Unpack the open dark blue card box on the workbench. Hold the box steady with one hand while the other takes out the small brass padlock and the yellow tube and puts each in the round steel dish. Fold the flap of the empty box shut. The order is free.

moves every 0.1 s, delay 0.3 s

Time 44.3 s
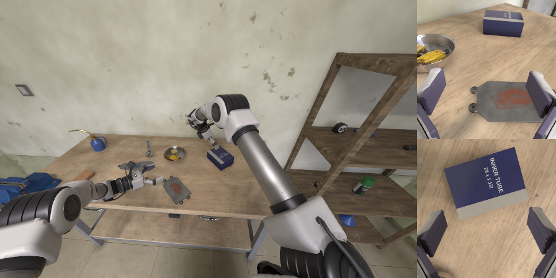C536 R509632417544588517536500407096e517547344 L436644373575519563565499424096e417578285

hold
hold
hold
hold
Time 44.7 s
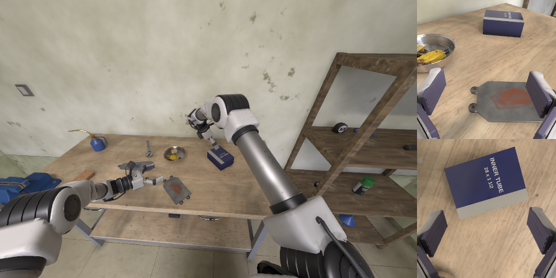C536 R509632417544588517536500407096e517547344 L436644373575519563565499424096e417578285

hold
hold
hold
hold
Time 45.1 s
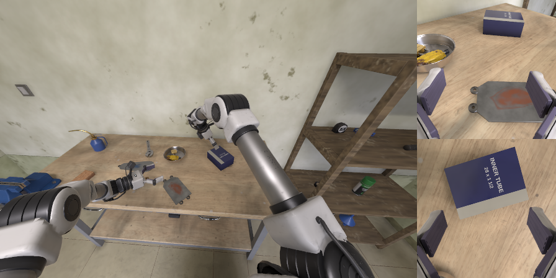C536 R509632417544588517536500407096e517547344 L437644373575519563565499424096e417578285

done
